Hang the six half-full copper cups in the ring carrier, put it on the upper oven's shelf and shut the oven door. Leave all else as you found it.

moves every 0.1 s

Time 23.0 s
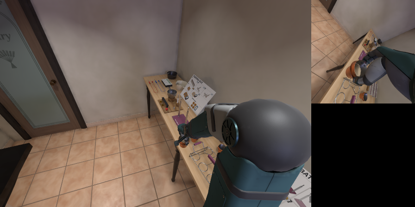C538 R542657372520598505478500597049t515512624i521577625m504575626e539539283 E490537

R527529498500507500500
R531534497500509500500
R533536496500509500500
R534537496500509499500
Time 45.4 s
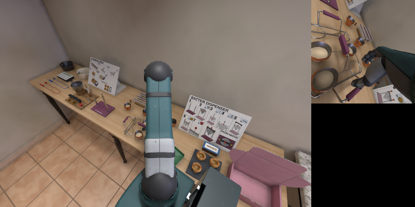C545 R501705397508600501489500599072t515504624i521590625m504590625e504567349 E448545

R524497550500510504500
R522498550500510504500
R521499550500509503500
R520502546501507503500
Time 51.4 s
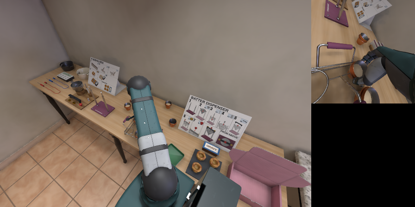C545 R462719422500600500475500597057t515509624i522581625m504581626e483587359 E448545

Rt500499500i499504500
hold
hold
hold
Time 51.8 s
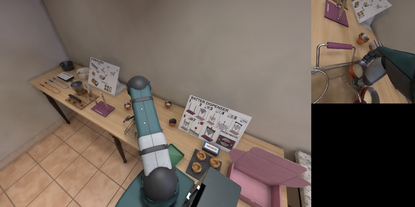C545 R462719423500600500475500597062t515508624i521585625m504585625e483587359 E448545

R499492501
R498483504500501501500t501495500i500505500m500505500
R492476513500504503500
R486474523500506506500m500504500
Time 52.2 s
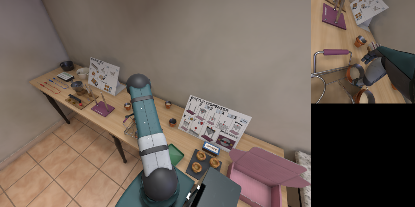C545 R460713425497600500477499597069t515505624i521589626m504589626e483584357 E448545

R481478532499509508500
R477485538499511510500
R475491542500511511500
R475495542500511511500
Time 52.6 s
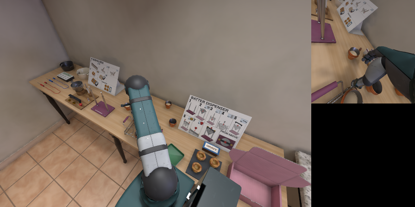C545 R450706441483599501492498600072t515503624i521590626m504590626e481587358 E448545

R476498542500511511500
R476500542500511511500
R479504536500510510500
R483506529500508509500
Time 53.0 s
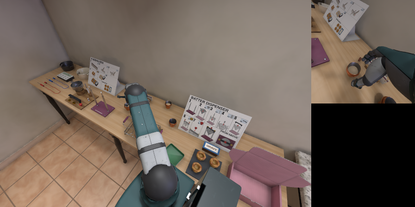C545 R440705459468595503509500600072t515503624i521590626m504590626e478602362 E448545

R489507518501506506500
R495508509501503503500
R498506504
R500503502
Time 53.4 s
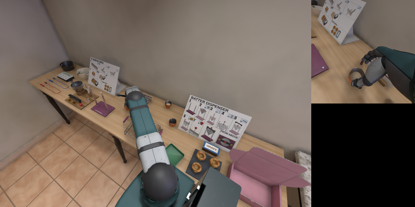C545 R436708464463593505514501599072t515503624i521590626m504590626e477611363 E448545

hold
R501501500
hold
hold
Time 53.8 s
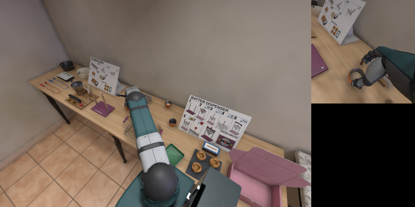C545 R436709465463593505514500599072t515503624i521590626m504590626e477612363 E448545

R500509500
R500518499t500506500i500496500m500495500
R500523500
R500524500t500506500i500496500m500495500
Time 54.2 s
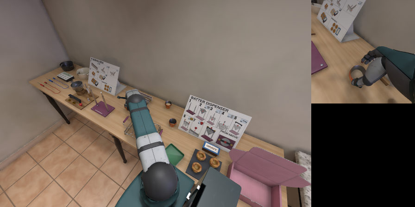C545 R436715464463593505514500599064t516507624i521587625m504586626e477618364 E448545

R500519500t500505500i500495500m500495500
R500511500t500505500m500495500
R500505500i500495500m500495500
Rt499499500i500495500m500499500
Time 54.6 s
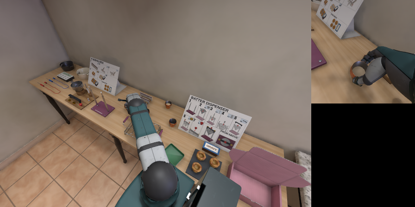C545 R436721465463593505514500599055t516512624i521582625m504582626e477623364 E448545

Ri500495500
Rt500501500i501500500
Rt500507500i500498500m500498500
Rt501513499i500495499m500496499
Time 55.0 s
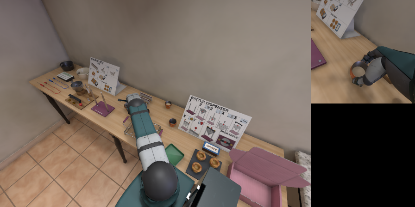C545 R436721464463593505514500599055t515511624i521579626m504582626e477624364 E448545

R500500500t501515499i500492499m500495499
Rt501513499m500494499
R501496499t501514498i500491499m500494499
R502488498
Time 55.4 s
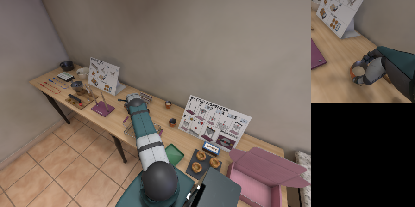C545 R437720464463593505514500599051t516513624i521579625m504580625e477623364 E448545

R507478495500501500500
R516469489500502500500
R524465482500503500500
R529466478500504500500
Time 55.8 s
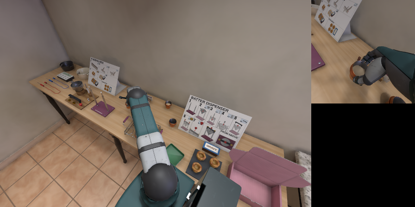C545 R443709460463593507517500599050t516514624i522579625m504579625e480604363 E448545

R533469476500504500500
R535472474499504500500
R537475472499505500500
R537478471499505500500
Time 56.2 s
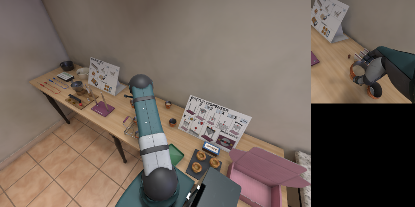C545 R458696448463592510524499597050t516514624i522579625m504579625e487583358 E448545

R538481469499505500500
R537486467499505500500
R537492466499505500500
R537497464499506500500
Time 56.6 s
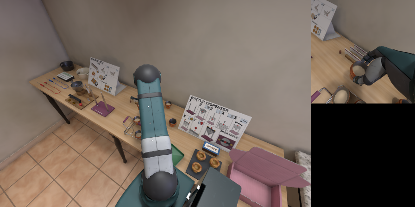C545 R474690434464593512532500595050t516514624i522579625m504579625e494570351 E448545

R536503463499506500500
R534509462500505499500
R532514462500506499500
R531518462499506500500
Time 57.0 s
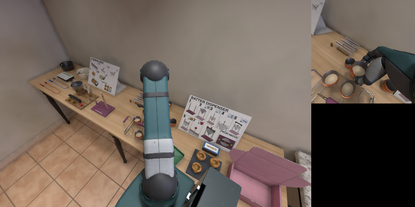C545 R489693418466593516540499592050t516514624i522579625m504579625e500565348 E448545

R528519466499506500500
R524519471499505500500
R517517479500504500500
R510513488500502500500
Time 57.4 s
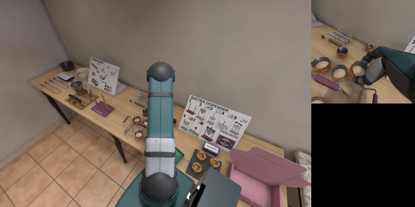C545 R499701405467593518547500588050t516514624i522579625m504579625e505568350 E448545

R505509494
R502505498
hold
R500500500500500500500
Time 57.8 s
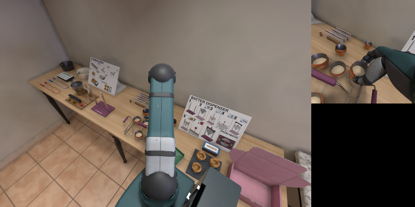C545 R500704404467593518548500588050t516514624i522579625m504579625e506570352 E448545

R500500500
hold
hold
R502507500
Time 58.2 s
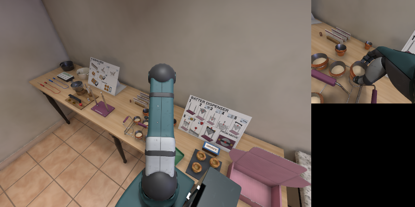C545 R500704404467593518548500588050t516514624i522579625m504579625e506570352 E448545

R503514500500501500500
R503519500
R503520499
R502520499
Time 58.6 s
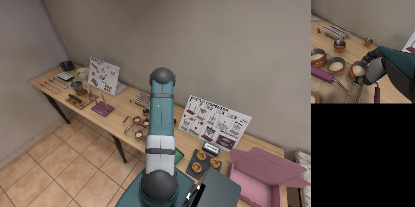C545 R502712404467593518549500587050t516514624i522579625m504579625e507577356 E448545

R500519500
R500515500
R500509500t501510499i499492499m500498500
R501504499t500503500i500497500m500499500
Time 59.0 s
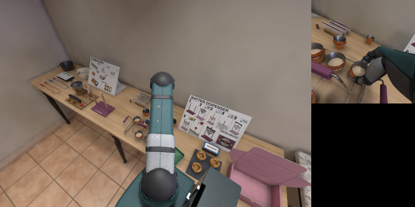C545 R502719404467593518549500587051t516513624i522579625m504579625e507583359 E448545

Rt500499500i500501500m500501500
R500501500t500497500i500503500m500504500
Rt500496500i500505500m500506500
hold
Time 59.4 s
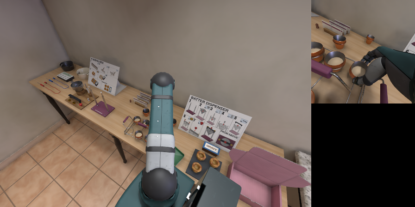C545 R502719404467593518549500587057t516510624i522582626m504582625e507584360 E448545

Rm500502500
hold
R500500500
Rt499500500
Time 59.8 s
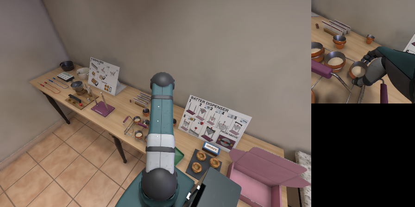C545 R502719404467593518549500587061t516508624i522584626m504584625e507584360 E448545

hold
hold
R501492502
R502484505t500495500i499506500m500506501
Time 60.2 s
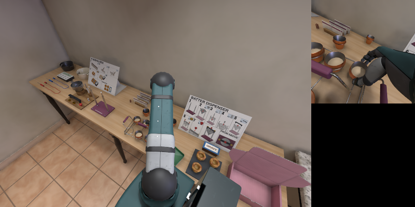C545 R502718404467593518549500587061t515508624i522584626m504584625e508583359 E448545

R507478515499500499500
R512476527499500498500
R516480538499500497500
R518485543498500497500
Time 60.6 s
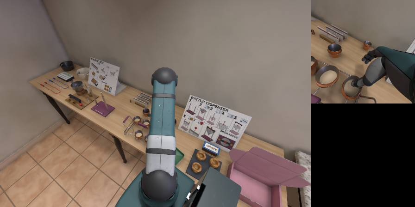C545 R507709415470594517549499587072t515504624i521590626m504590626e509576356 E448545

R520490545498499497500
R521493546499499497500
R521495546499499497500
R521496546499499497500
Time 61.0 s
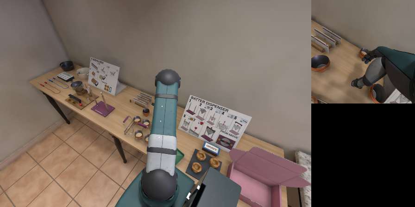C545 R515705435474595514548500588072t515504624i521590626m504590626e513580357 E448545

R521498546499499497500
R521499546499498497500
R522500546499498496500
R521501545499498497500
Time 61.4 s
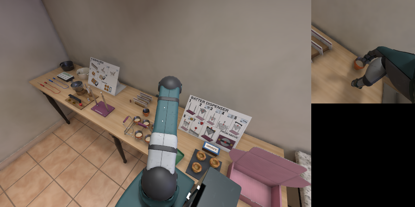C545 R524705456478597511545500589072t515503624i521590626m504590626e516591362 E448545

R518504539499499497500
R515506531500499498500
R510507521
R506507511501499499500
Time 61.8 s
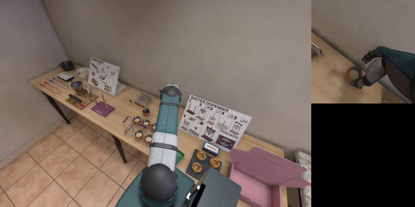C545 R530707469480598509544501590072t515503624i521590626m504590626e518607365 E448545

R503505504
R501502501
R500501500
R500501500500500500500
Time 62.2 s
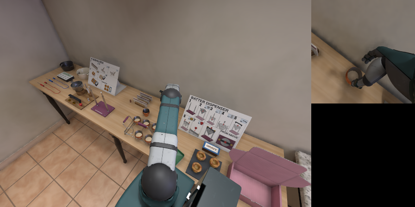C545 R531708471481598509543500590072t515503624i521590626m504590626e519609366 E448545

hold
hold
R499508500
R499517499t500506500i500496500m500495500
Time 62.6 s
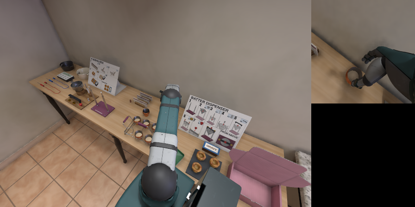C545 R531710471481598509543500590072t515503624i521590626m504590626e519611366 E448545

R499524499
R499525500t500506500i500496500m500495500
R499519499t500505500i500496500m500495500
R500511499t500504500i500496500m500495500
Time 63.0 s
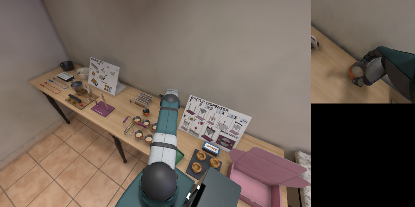C545 R531720470481598509543500590059t515510624i521585626m504584626e519619366 E448545

R500505500t500504500i500496500m500495500
Rt500499500i500496500m500494500
Ri500495500m500499500
Ri500495500
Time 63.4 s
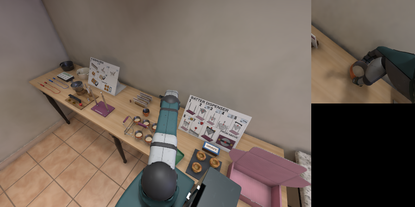C545 R531721470481598509543500590055t515510624i521580626m504580626e519620366 E448545

Ri500495500
Rt500505500i500498499m500497499
R500500500t501511499i500496499m500495499
Rt501516499i500494499m500494499
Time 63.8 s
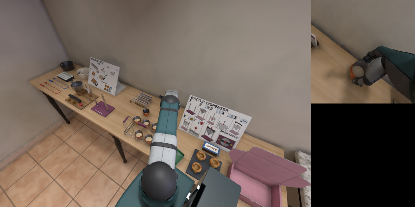C545 R531721470481598509543500590053t515511624i521578625m504579625e519620366 E448545

R499495499t501514499i500493499
R497488498t500514499i500491499m500494499
R490478495500499500500i500490499
R481470489500497500500
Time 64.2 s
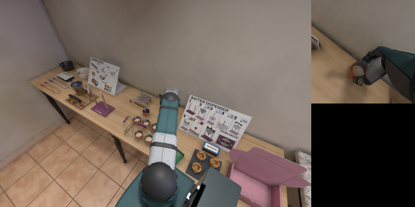C545 R529716469481598509543500590050t515513624i521578625m504578625e518614366 E448545

R472466483500496500500
R467468479500495500500
R463470477500495500500
R460473476499494500500
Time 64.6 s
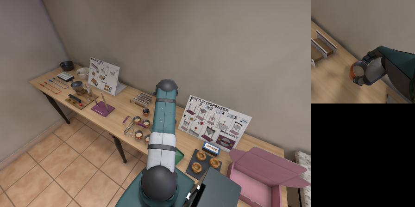C545 R515703460481598508536499593050t515513624i521577625m504578625e512593363 E448545

R459475475499494500500t501514498
R459476475499494500500
R458478474499493500500
R458481472499493500500
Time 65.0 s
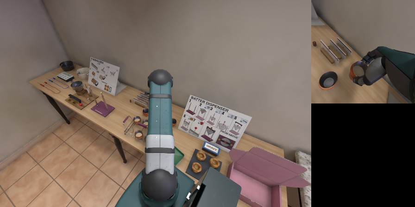C545 R498692449480598506527500596050t515513624i521578625m504578625e504578357 E448545

R458484470499493500500
R458486468500492500500
R459490466500492500500
R460493464499492500500
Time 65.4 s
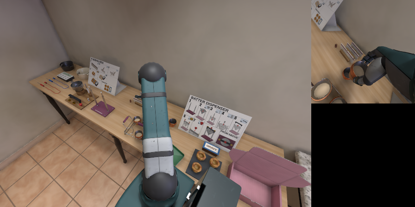C545 R481687435480598504516499599050t515513624i521578625m504578625e497567349 E448545

R462497462499492500500
R463502460499492500500
R465506460499492501500
R467510459500492501500
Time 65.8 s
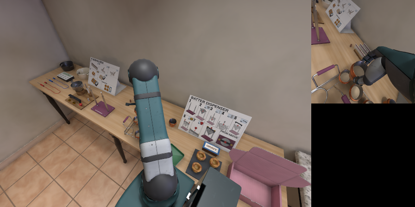C545 R466687418480598501504500600050t515513624i521578625m504578625e490562343 E448545

R468514459500492500500
R469518460499492500500t502514499i499491499
R473522465499493500500
R479526473500494500500
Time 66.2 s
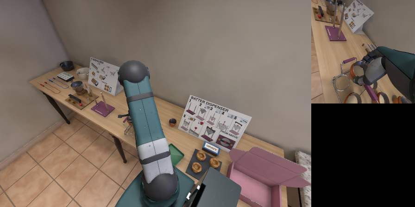C545 R454695401480598498492500600050t515513624i521578625m504578625e482563342 E448545

R485524482500496500500
R492518490
R496510496
R499505499500500500500
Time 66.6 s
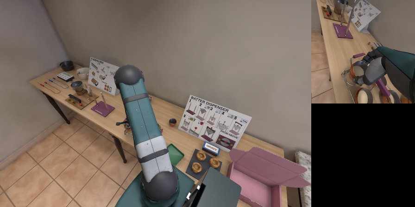C545 R450703396479598497488500599050t516513624i521578625m504578625e478568345 E448545

hold
hold
hold
R499507500
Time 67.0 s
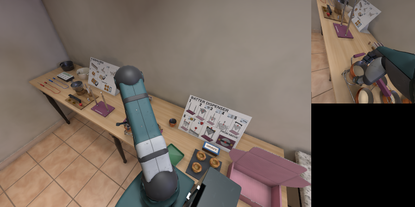C545 R450704396479598497488500599050t516513624i521578625m504578625e478569346 E448545

R499515500
R499520500500500500500
R500521500
R500520500
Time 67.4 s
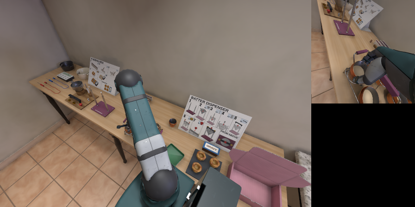C545 R450712396479598497488500599050t516513624i521578625m504578625e476576350 E448545

R500519500
R500515499
R500509500t500510499i500493499m500496500
R501504500t500504500i500498500m500499500
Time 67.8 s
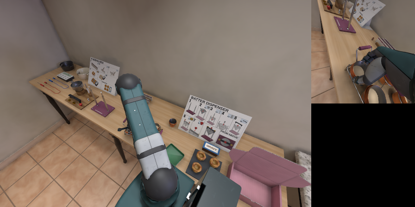C545 R450719396479598497488500599050t516513624i521578625m504578625e475582353 E448545

Rt500499500i500501500m500501500
Rt500497500i500503500m500504500
Rt500495500i500505500m500506500
Ri500506500m500507500
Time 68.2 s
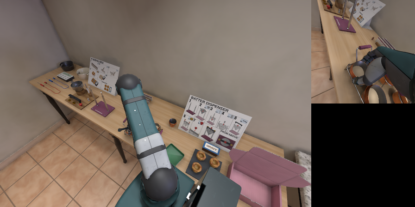C545 R450719396479598498488500599057t516509625i521581626m504581625e475582353 E448545

Rt500499500i500504500m500504500
Ri500501500
hold
hold
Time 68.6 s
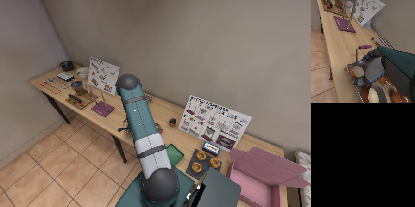C545 R450719396479598497488500599062t516508625i521585626m504585625e475582353 E448545

R500492500
R502483500t500506500i500495500m500494500
R510473499500502500500t500512500i500489500m500488500
R519467498501504501500t499511500i500489500m500488500
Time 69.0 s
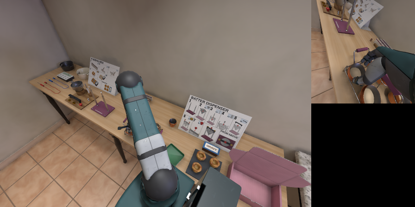C545 R452712396479598498489500599051t516514625i521580626m504579625e477575350 E448545

R530469498501507501500i500497500m500497500
R539473497501509501500t500503499i500497499m500499499
R544478495502510501500t500502500i500495500m500496500
R547482494502511501500t500503500
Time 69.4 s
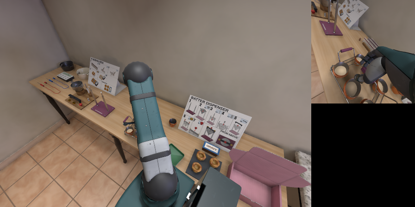C545 R467700395477597503502497600037t515521624i521572625m504573625e487564345 E448545

R547483492502512501500t500504500i500498500m500499500
R547483490502512501500t500502500i500499500m500499500
R546483489502512500500
R544483489502511500500
